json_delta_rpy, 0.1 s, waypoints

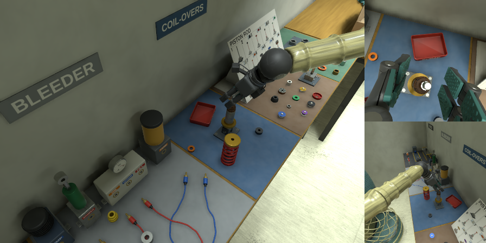R 776 -229 205, 51 0 -86, 0 -100 0, 54. Camera 429 372 818, 48 -47 -74, -71 -70 -1

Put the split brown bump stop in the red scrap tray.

{"arm": {"position": {"x": 3.8, "y": -3.1, "z": -23.2}, "rotation": {"roll": -0.2, "pitch": 0.0, "yaw": -0.7}}}
